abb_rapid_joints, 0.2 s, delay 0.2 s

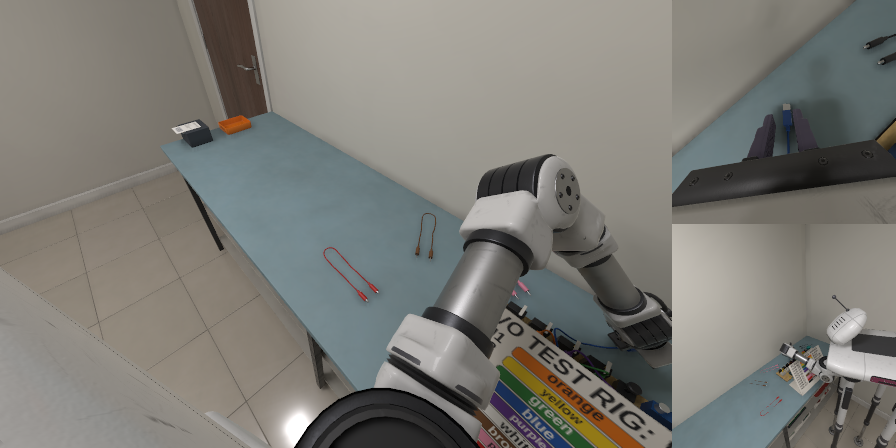R joints 6 110 133 93 137 22 -90, 743 -469 49, 42 -58 -70, -81 -58 -1, 26. Torso joints 669. Base. Camera 243 36 643, 63 31 -71, 44 -90 0
MoveAbsJ [6.5,110.1,132.6,93.2,136.9,21.5,-89.6], vmax, fine, tool0;
g_MoveTo 25.9;
Set_torso [669.3];
Set_base [0.0,0.0,0.0];

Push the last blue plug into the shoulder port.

MoveAbsJ [6.7,110.3,133.2,93.3,137.6,20.7,-90.2], vmax, fine, tool0;
Set_torso [668.5];
Set_base [0.1,0.2,0.0];
